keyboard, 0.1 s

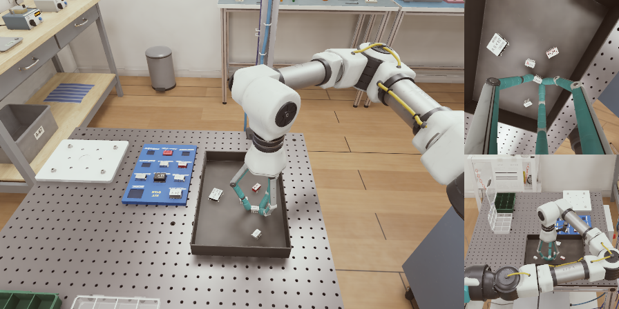R 70 566 432, -1 100 0, 99 1 -16, 14, tips 0 -26 200, 6 4 200, -6 4 200. Base. Camera 1482, 0 67 74, 100 -1 0

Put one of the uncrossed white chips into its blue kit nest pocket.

> r1 x14 index -1 0 0 middle -1 -1 0
